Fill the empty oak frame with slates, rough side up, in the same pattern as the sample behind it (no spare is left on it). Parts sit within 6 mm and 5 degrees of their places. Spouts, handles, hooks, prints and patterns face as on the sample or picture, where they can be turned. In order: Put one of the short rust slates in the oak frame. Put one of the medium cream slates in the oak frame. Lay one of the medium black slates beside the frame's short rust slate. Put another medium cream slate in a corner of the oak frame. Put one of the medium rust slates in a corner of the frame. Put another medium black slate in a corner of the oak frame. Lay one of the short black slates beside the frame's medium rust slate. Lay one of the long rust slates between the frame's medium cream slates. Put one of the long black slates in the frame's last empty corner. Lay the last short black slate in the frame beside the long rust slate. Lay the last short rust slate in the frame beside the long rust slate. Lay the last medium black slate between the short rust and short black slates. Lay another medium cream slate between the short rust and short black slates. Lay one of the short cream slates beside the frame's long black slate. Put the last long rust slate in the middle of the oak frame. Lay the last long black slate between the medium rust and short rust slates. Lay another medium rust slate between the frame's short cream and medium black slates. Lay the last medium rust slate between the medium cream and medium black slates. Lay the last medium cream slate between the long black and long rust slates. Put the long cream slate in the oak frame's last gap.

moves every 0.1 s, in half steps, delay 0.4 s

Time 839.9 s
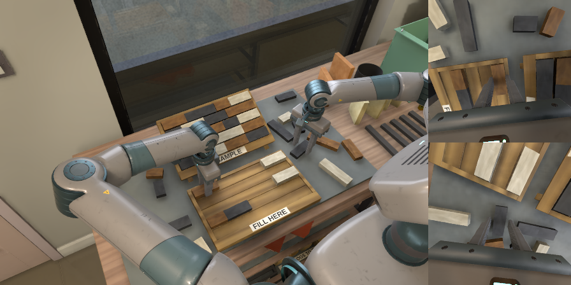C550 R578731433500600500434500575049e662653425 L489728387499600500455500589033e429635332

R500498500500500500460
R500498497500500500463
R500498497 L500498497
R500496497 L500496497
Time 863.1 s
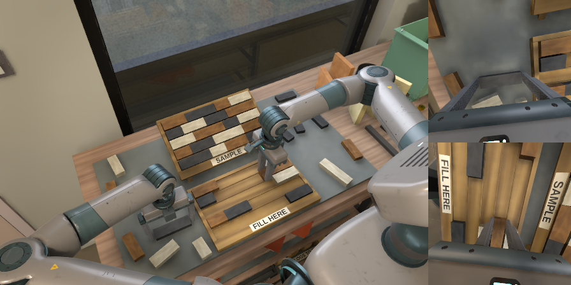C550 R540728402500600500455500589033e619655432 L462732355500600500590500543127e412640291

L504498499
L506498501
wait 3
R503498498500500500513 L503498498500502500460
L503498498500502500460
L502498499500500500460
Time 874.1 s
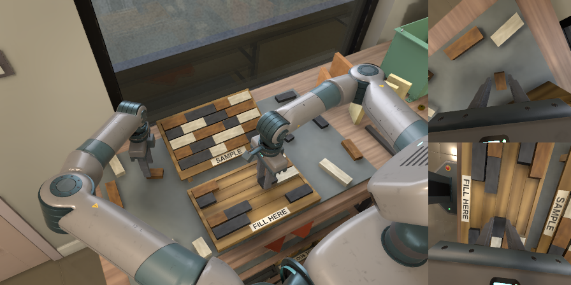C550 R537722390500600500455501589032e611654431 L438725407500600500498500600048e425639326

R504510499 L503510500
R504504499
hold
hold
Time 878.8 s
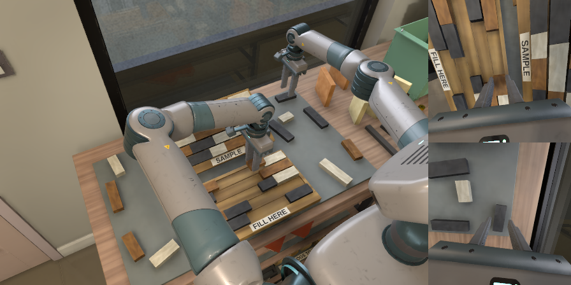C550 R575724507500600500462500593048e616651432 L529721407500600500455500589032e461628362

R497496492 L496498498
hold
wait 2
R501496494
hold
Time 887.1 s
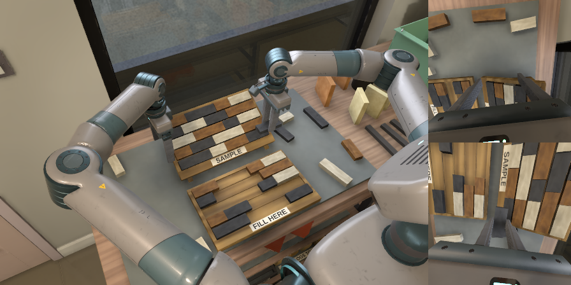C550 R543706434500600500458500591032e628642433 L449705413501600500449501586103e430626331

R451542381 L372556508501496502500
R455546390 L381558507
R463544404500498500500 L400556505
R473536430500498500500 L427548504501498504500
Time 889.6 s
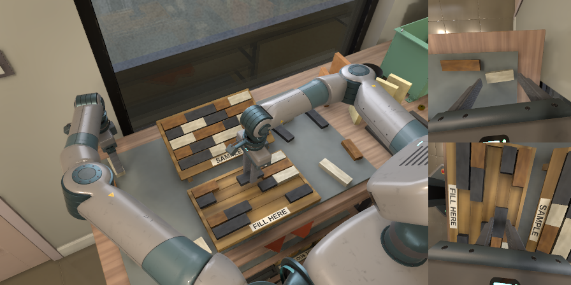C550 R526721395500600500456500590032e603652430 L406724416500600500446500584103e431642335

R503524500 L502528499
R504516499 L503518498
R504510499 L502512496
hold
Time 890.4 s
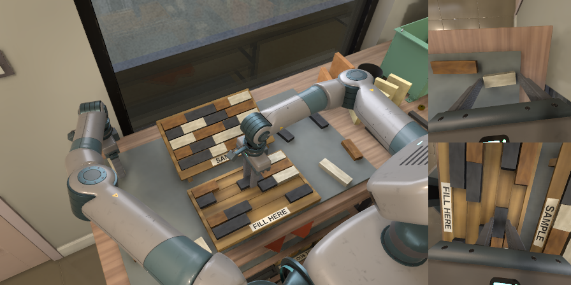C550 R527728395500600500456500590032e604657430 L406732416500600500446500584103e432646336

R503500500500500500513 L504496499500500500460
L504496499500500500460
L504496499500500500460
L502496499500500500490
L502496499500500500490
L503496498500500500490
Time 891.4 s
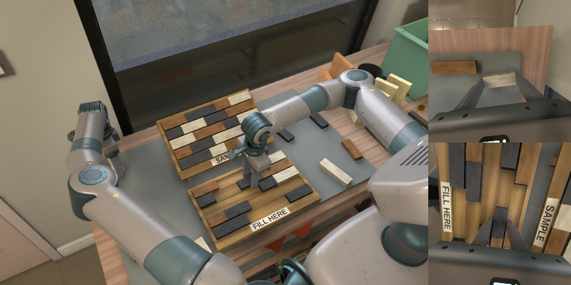C550 R527728396500600500456500590045e604657430 L406732416500600500446500584088e432647337

R503454500 L505444496500498500500
R506444505 L509430493500494500500
R517446515500498500500 L525434486500484500500e490458480
R530458532 L546448477500470500500
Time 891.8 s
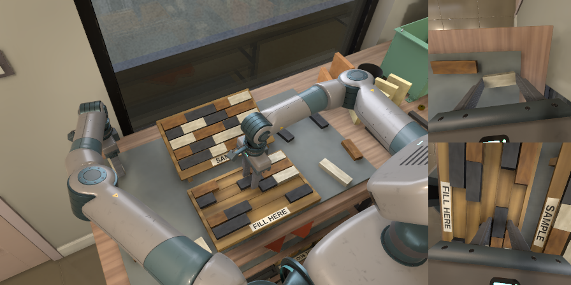C550 R527727396500600500456500590045e604656430 L406730416500600500446500584088e432646336

R548474552500496500500 L571466465500460500500
R559484573 L596480453500454500500
R569492586500496500500e590486508 L609488445499452498500
R572496593500496500500 L617494439499452498500
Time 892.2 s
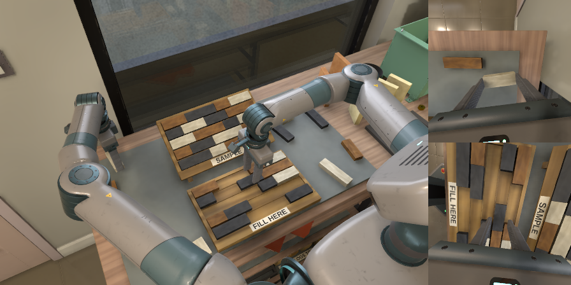C550 R529719398500600500455500589045e607651431 L409720415500600500439500579088e429639332

R571498594500496500503 L619496438499452498500e483478465
R571498597500496500500 L622498438499452498500e488478471
R569498598 L620498439499452498500e492480481
R566498601502496499500 L620498439499452498500e495480484
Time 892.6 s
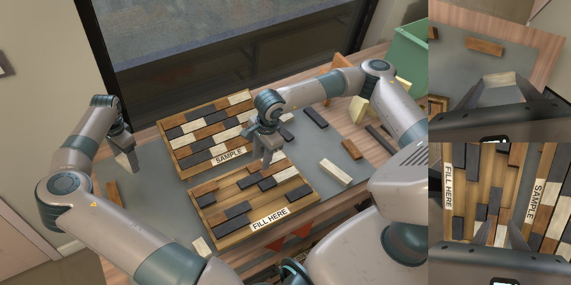C550 R539717411500600500453500588045e621649432 L425718407499600500420499560088e423633322

R563498601 L620498439500452497500
R561498602502496499500 L620498439500452497500
R559500601 L619498438499452498500
R557502605501496502500 L620498439499452498500e509488515
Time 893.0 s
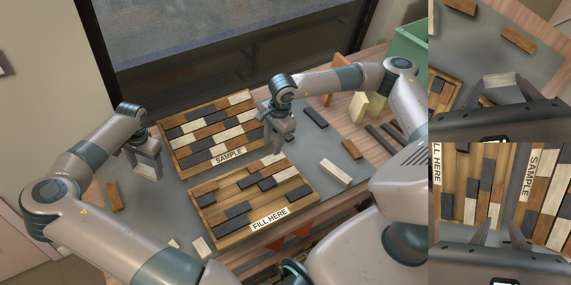C550 R550717427500600499451501587048e635648432 L444718397499600500407499536088e421629317

R554508605501496502500 L620502439499452498500e513488523
R552512606 L620504439499452498500e515492529
R551516608502496499500 L619506438499452498500e522490538
R548518607502496499500 L617506439499452498500
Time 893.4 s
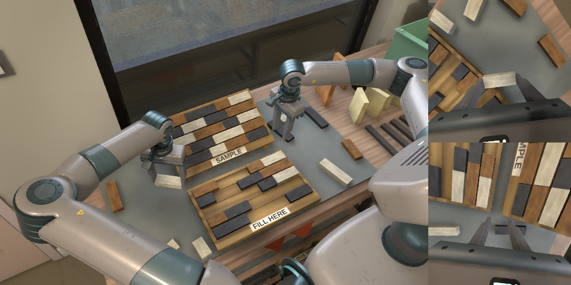C550 R559717444500600499449501586048e644648431 L464718387499600501400499510088e421627317

R542518599 L608506444499452498500
R536518586503496500500 L593506450500452497500
R526514563 L570506463500458497500
R516510541 L546504474499470498500
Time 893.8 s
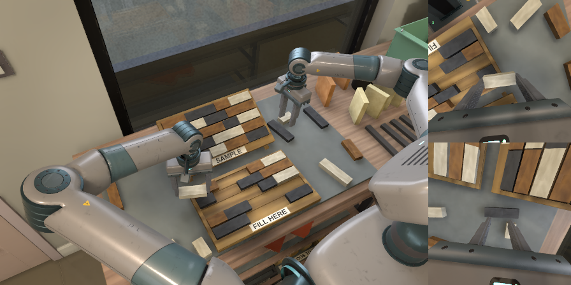C550 R568720463500600499447501585048e647649430 L483719377499600500402499482088e425625322

R507506522 L525502486499482498500
L511500491
hold
hold
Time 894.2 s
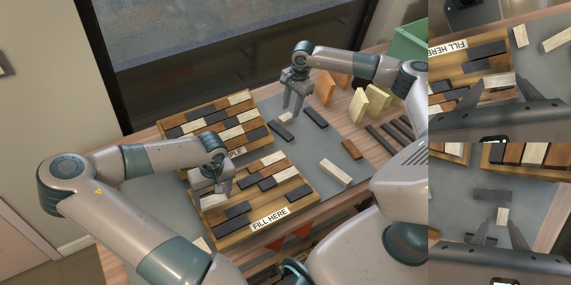C550 R573723475499600499446500584048e646650430 L496720371500600500409500459088e428625328

hold
hold
hold
R499496496 L499500498
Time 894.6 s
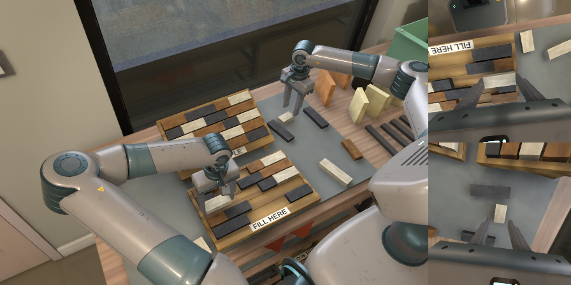C550 R573723476500600500446500584048e645650430 L498720370500600500410500456088e429625329

R498496497 L496500498
R498496497
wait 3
R500506497 L500506497
R500516497 L502514496500498500500
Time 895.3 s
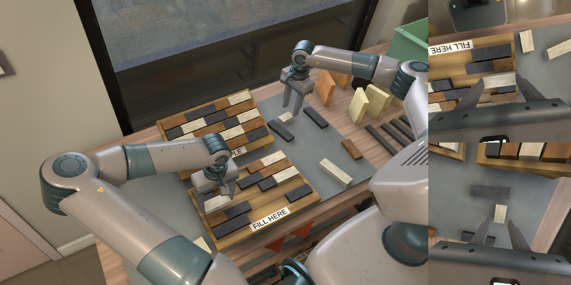C550 R573723476500600500446500584048e645650430 L497720370500600500410500456088e428625329

R500526497 L502524496
R500532497 L500528497
R500532497 L499528498
R500528497 L499524498
R500520497 L498518497
R500512497 L498510497
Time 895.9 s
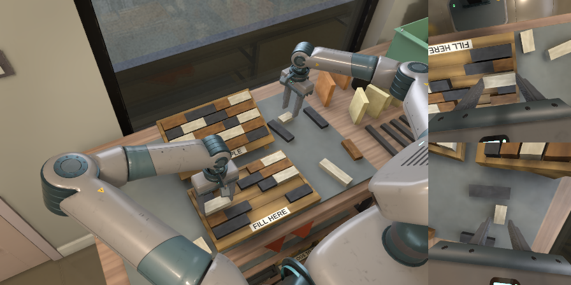C550 R573727476500600500446500584048e645652430 L497724370500600499411500455088e428628329

hold
hold
hold
R500498497500500500460 L500500497500500500513
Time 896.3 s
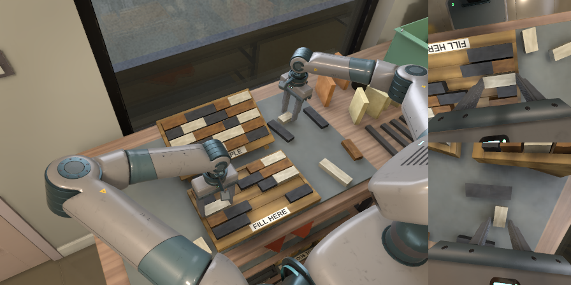C550 R573731476500600500446500584048e645654430 L497727370500600499411500455088e428630330

R500498497500500500460
R500498497500500500463
hold
R500494497 L500496497
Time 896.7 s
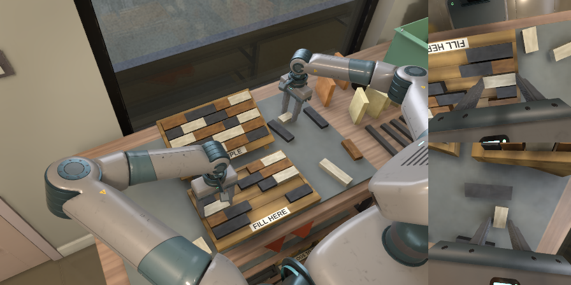C550 R573732476500600500446500584048e645654430 L497728370500600500411500455093e428630330

R500476497 L500480497
R500454497 L499464498e502472496
R499436493 L496448498
R496430482 L490444500
R492442461 L474454502
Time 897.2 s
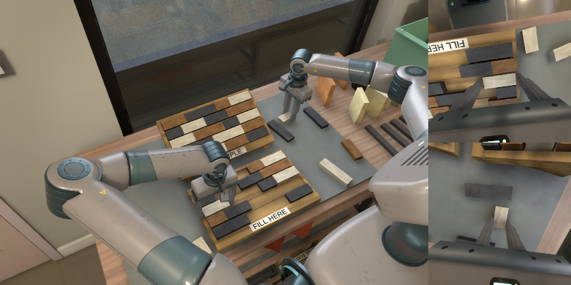C550 R573731476500600500446500584032e645654430 L497728370500600499411500455101e428630329

R486458437499502498500 L454466506
R479474408 L431480508
R473484387499504498500 L414488514500502500500
R469492372e509496498 L404494514
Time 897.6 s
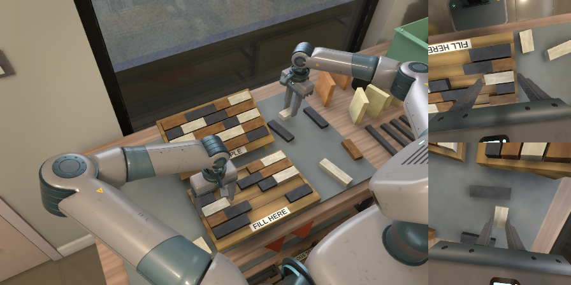C550 R573722475499600500446500584032e646649430 L496720370500600500411500455101e427624327

R468496368498504501500 L401498513500502500460
R464498366 L400498515501500502460e477504447
R462498367498504501500 L400500515501500502460
R460498367 L400498515501500502484
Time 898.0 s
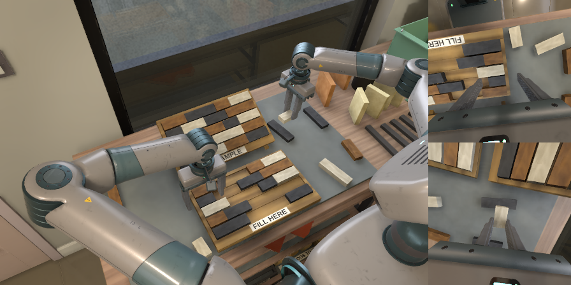C550 R569718460500600500447500585032e649648430 L485717372501600500410500456101e422624318

R460498367497504500500 L400498515
R458498368 L400498515
R455500368497504500500 L401498516
R453500372e426506509 L401498516
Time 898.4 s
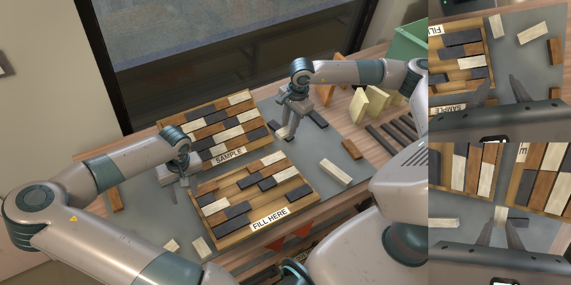C550 R563718438500600501449499586032e647648430 L468717375501600500410501456048e418625308

R453498372e412502508 L401498516501502502500
R452498373500502500500 L401502516
R449500372500504500500 L401506513
R447502374 L403510515e498512497
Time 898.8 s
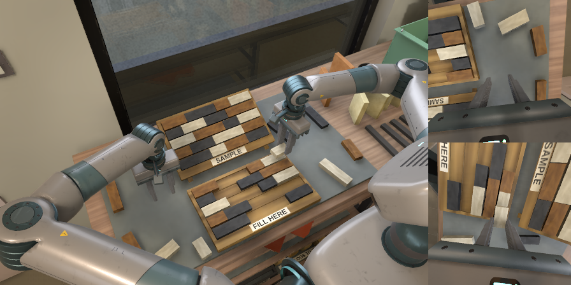C550 R556718417500600500451500587032e638649432 L452717377501600500410501456048e416627302

R446504375498504501500 L401514516e499514506
R444506376 L401518516e501512512
R445508381498504501500 L404520517e501520512
R451508394 L416522512e502520516
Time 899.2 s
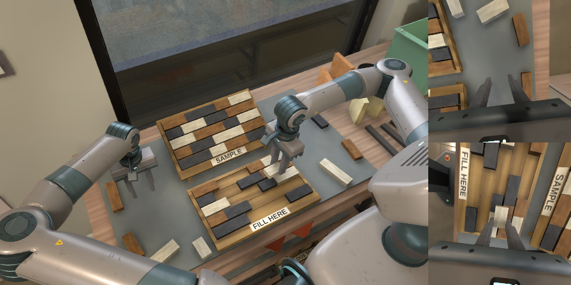C550 R547718396500600501452500588032e621650432 L435717380501600500410501457048e415629300

R460506412 L432520510500502503500
R473504440498502501500 L455514507
R486502463 L475510504
L490504503501500502500
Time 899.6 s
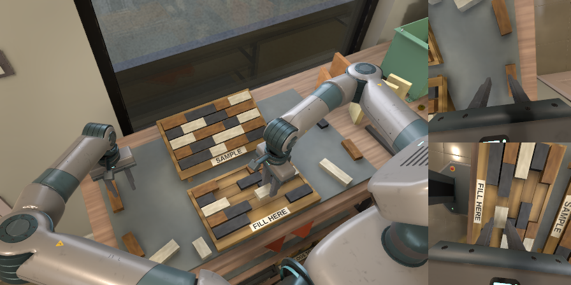C550 R538719376500600500454500589032e600652429 L418721383501600500410501457048e415632301

hold
R500498497 L500498500
hold
hold
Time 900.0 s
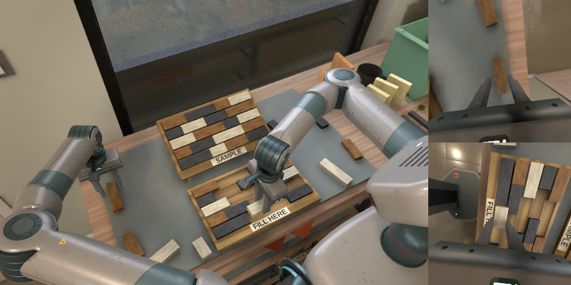C550 R533720366500600500455500589032e592654427 L410724384500600500409500458048e415634302

hold
hold
hold
R504500502 L506496501
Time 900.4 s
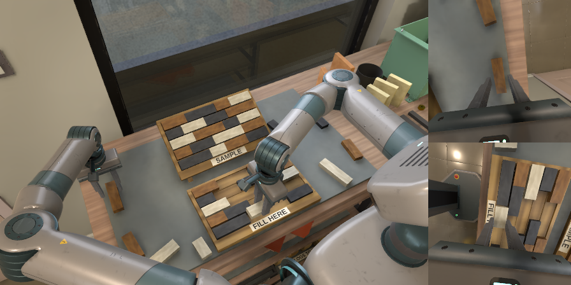C550 R533720366500600500455500589032e591654427 L410724384500600500410500457048e415634302

hold
hold
R504498499
hold
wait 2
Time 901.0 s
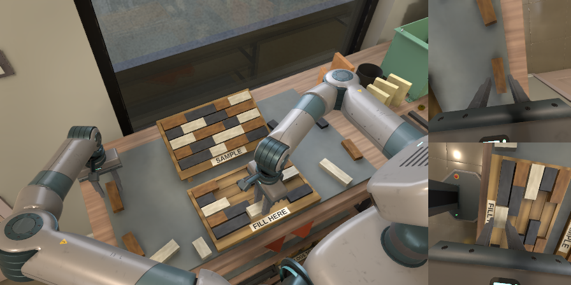C550 R533720366500600500455500589032e592654427 L410724385500600500410500457048e415634302

R502506499 L503504498
R502514499 L503514498
R502522499 L502520499
R502526499 L502524499
R502528499 L502522499
R502526499 L503518498
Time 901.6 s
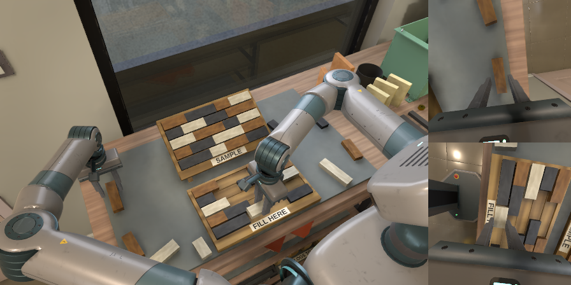C550 R533721366500600500455500589032e592655427 L411725385500600500410500457048e415634302

R500518497 L502512499
R500510497 L503508500
R500504497
hold
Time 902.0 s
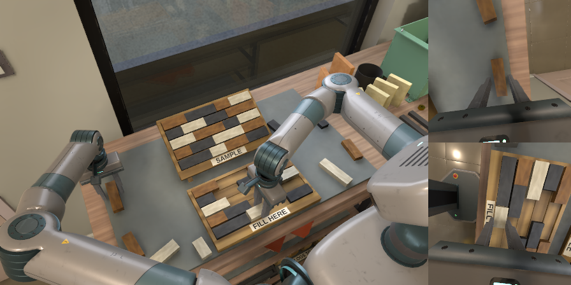C550 R533726366500600500455500589032e592658427 L410729385500600500410500457048e415636303

hold
hold
R502498499500500500513 L503496498500500500460
L503498498500500500460
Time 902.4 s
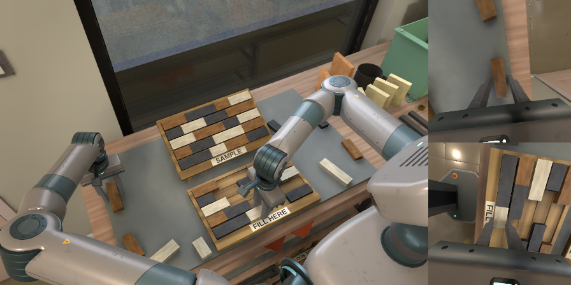C550 R533728366500600500455500589032e592659426 L410730385500600500410500457048e415637303

L502498499500500500467
hold
R502490499 L502486499
R502474499 L503466498
R506456501500504500500 L507444499500502500500
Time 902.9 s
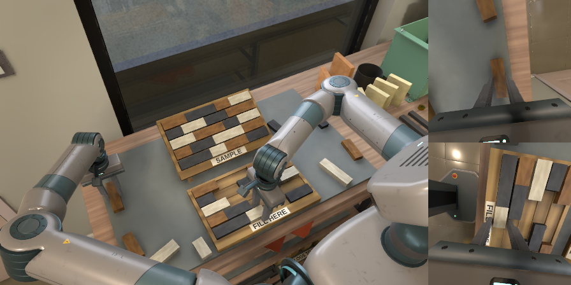C550 R532728366500600500455500589045e592659426 L410730385500600500410500457033e415637303

R511444504500508500500 L512430499500508500500e502468496
R527448515500516500500 L530432499500518500500e503466498
R545460528500528500500 L554446498500532500500
R568474548500538500500 L584464498498542501500
R586484568500544500500e621488525 L612480497500548500500
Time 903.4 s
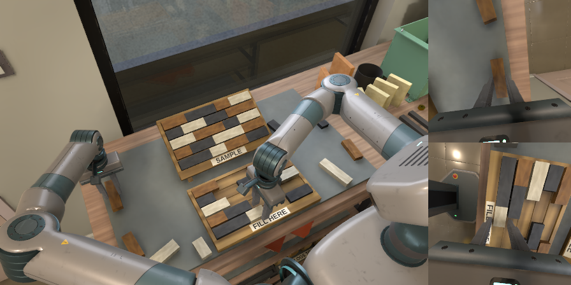C550 R533722366500600500456500590045e592656427 L411724385500600500409500459033e415634302

R597492582500546500500e644488522 L632488496500550500500
R600496592500546500500 L640494495500552500500
R596498600502546499503 L643496495499552498500
R588498609502546499500 L642498493499550498500e517488545
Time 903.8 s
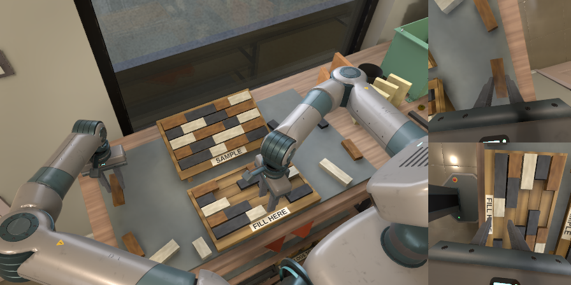C550 R540717371500600500471500596045e604652430 L420717384500600500403500475033e415630301

R577498615502544499500 L643498495499550498500
R567500622500544500500 L643498495500550500500
R554498628500546500500 L643496495500552500500
R540498633502546499500 L642498493499552498500
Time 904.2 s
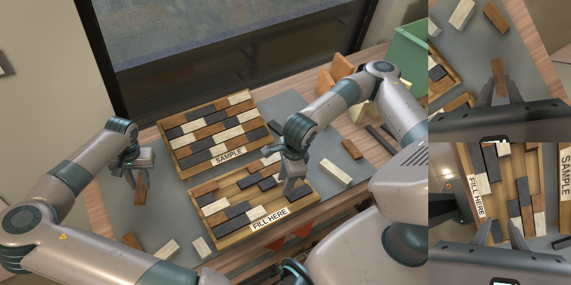C550 R556716387499600500497500600048e630651432 L442716384499600500400499504033e417628306

R526500634502546499500e551492488 L642498493499550498500e541490579
R513504637502546499500e528492494 L642500493499550498500
R500508637503546500500 L642500493500550497500
R488510638503546500500 L642502493500552497500
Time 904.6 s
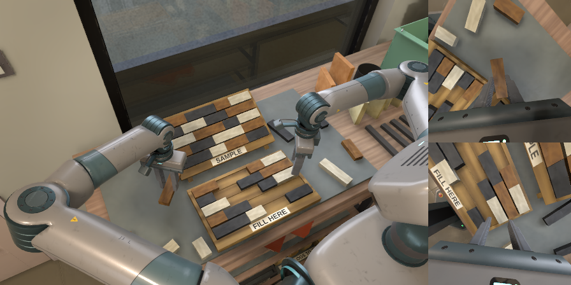C550 R566716407499600499523501597048e650650429 L466716383499600500406499533033e421626316

R476516635503544500500 L642506493500550497500
R465518634503544500500 L640506495500550500500
R462520621503546500500 L630508495500550500500
R462520601503546500500 L612506494500552500500e569504576
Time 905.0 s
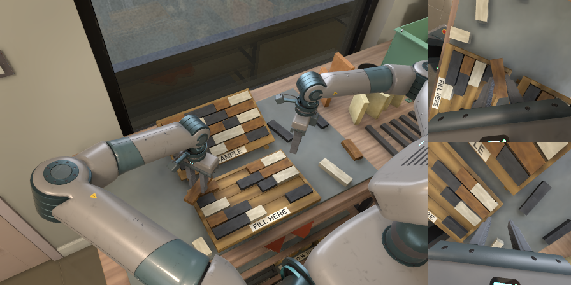C550 R568718433500600499551501586048e653649428 L492717383500600500421500562033e430625330

R469516575503540500500 L583504493500544497500e555502554
R476512547504528499500 L553502494500532497500e536500533
R483506524504516499500 L529500495500518497500e518502516
Le507508509
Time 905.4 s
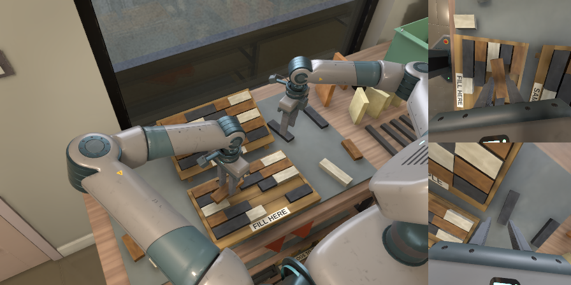C550 R563721452500600499569501573048e645652430 L512718382499600500439500579033e442626346

hold
hold
R499498498
hold
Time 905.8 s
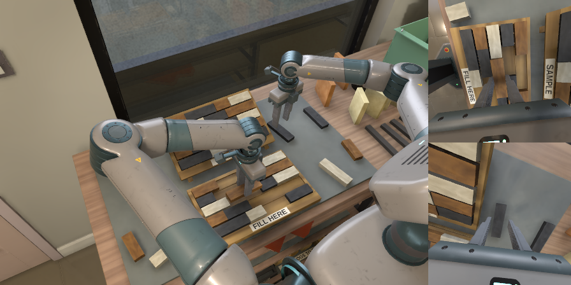C550 R560723460500600500580500560048e640653431 L521719382500600500455500589033e447625350

hold
hold
R498496497 L498500497
R496496495
L498500497
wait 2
